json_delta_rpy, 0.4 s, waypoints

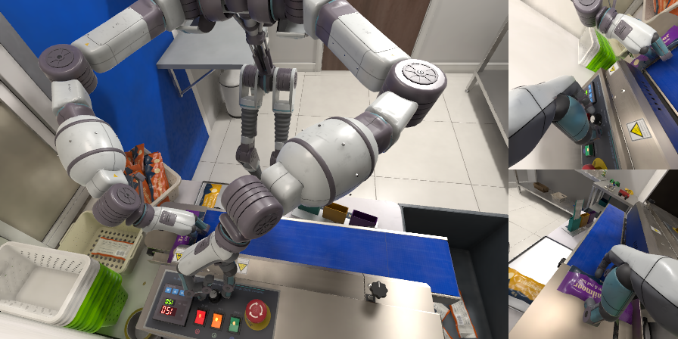R 734 13 153, -12 -10 -99, -13 99 -8, 34, tips 23 20 141, 24 92 138, 9 56 79. L 896 210 304, 39 17 -90, -39 92 0, 19, tips 21 -31 153, 23 -85 155, 8 -54 93. Base. Camera 985 415 916, -55 -29 -79, -32 94 -12

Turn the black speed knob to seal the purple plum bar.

{"right": {"position": {"x": 0.7, "y": 0.2, "z": -3.6}, "rotation": {"roll": 0.2, "pitch": 0.0, "yaw": -0.1}, "grip": 0.16, "thumb": {"thumb_x": 0.3, "thumb_y": 10.2, "thumb_z": -1.5}, "index": {"index_x": 0.7, "index_y": -7.3, "index_z": -2.0}, "middle": {"middle_x": 0.0, "middle_y": 0.0, "middle_z": -0.1}}, "left": {"position": {"x": 2.3, "y": -0.2, "z": -1.9}, "thumb": {"thumb_x": 0.0, "thumb_y": -0.1, "thumb_z": 0.1}, "index": {"index_x": 0.2, "index_y": -0.7, "index_z": 0.4}, "middle": {"middle_x": -0.1, "middle_y": 0.0, "middle_z": 0.3}}, "base": {"forward": -0.1, "left": 0.1, "turn_left": 0.0}}
